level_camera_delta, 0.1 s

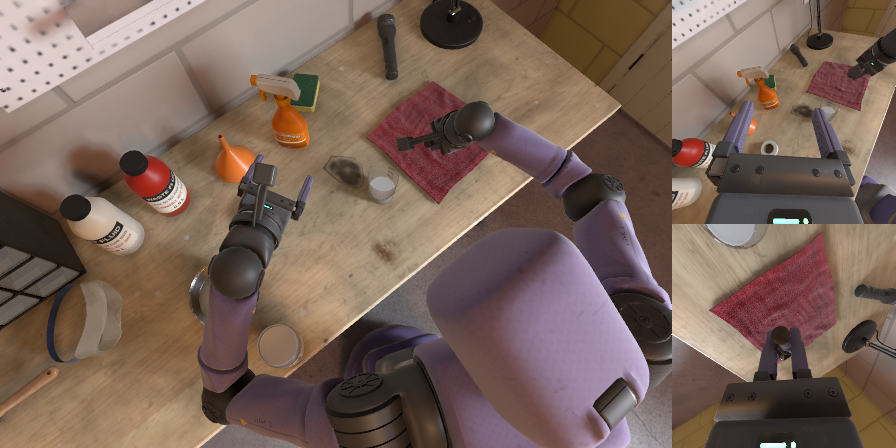R 179 744 453, -17 92 36, -36 -39 84, 14. L -100 538 277, 23 32 92, 90 28 -32, 68. Camera 895, -4 94 34, 100 4 0

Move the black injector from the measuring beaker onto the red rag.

R515518508505490485486 L511541529491504499500
